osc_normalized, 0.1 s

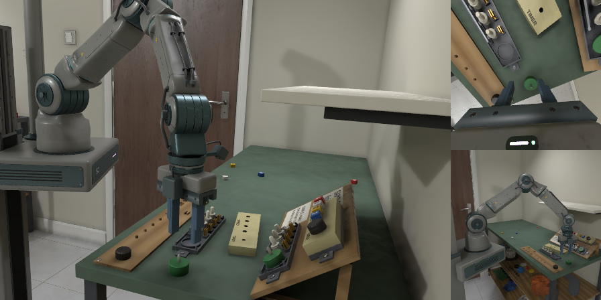R 433 -424 870, 0 0 -100, 73 -68 0, 50. Base. Camera 451 -1056 1164, 8 98 -20, 100 -7 6

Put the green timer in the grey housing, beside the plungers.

[-0.009, -0.032, -0.026, 0.004, 0.002, 0.005, 0.10, 0.000, 0.000, 0.000]
